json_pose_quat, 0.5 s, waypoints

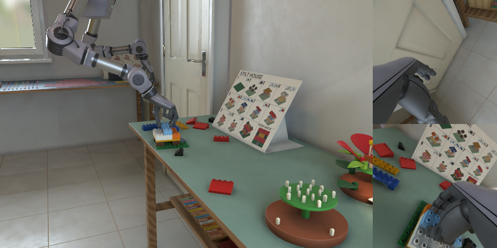R 319 -451 77, 0 5 -100, 100 10 1, 25, tips 14 26 124, 22 66 125, 5 66 125, -12 43 55, -28 40 51. L 218 358 152, -47 26 -85, -88 -3 48, 96, tips 15 12 123, 26 -105 124, 5 -106 125, -16 -106 122, -39 -101 104. Base. Camera 254 -1757 428, 11 96 -26, 99 -12 0
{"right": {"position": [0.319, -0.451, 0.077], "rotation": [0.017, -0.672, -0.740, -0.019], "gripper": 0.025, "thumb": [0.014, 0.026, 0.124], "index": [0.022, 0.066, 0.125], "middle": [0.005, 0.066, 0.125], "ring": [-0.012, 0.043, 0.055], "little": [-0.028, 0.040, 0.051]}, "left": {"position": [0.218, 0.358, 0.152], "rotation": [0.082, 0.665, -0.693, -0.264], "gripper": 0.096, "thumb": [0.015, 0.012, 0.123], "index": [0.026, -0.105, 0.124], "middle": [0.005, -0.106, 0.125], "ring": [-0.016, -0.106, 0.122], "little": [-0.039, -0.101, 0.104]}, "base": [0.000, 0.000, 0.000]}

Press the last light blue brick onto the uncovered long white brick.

{"right": {"position": [0.319, -0.451, 0.064], "rotation": [0.017, -0.672, -0.740, -0.018], "gripper": 0.011, "thumb": [0.020, 0.063, 0.109], "index": [0.020, 0.047, 0.118], "middle": [0.005, 0.049, 0.117], "ring": [-0.012, 0.043, 0.056], "little": [-0.027, 0.040, 0.051]}, "left": {"rotation": [0.083, 0.665, -0.693, -0.264], "little": [-0.040, -0.102, 0.103]}}
